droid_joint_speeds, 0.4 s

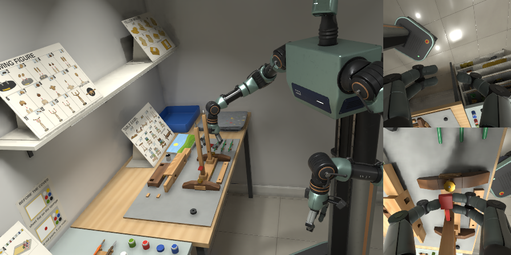R joints -17 58 86 63 -60 -149, 384 -545 103, 18 4 -98, -79 60 -12, 17, tips 0 -19 130, 12 15 131, -12 16 131. L joints -21 24 133 25 -104 -129, 306 279 179, 7 -4 -100, 83 55 3, 32, tips 0 25 130, 12 -24 131, -12 -24 131. Torso joints 874. Base. Camera 843 981 992, -21 -88 -42, -94 30 -15

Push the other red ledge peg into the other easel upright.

[0.03, -0.03, 0.02, -0.04, -0.03, 0.02, 1.00, 0.000, 0.001, -0.003, 0.000, 0.000, 0.000, 0.000, 0.000, 0.000, 0.00, 0.00, 0.00, 0.00, 0.00, 0.00, 0.75, 0.000, 0.000, 0.000, 0.000, 0.000, 0.000, 0.000, 0.000, 0.000, 0.000, 0.000, 0.000, 0.000]
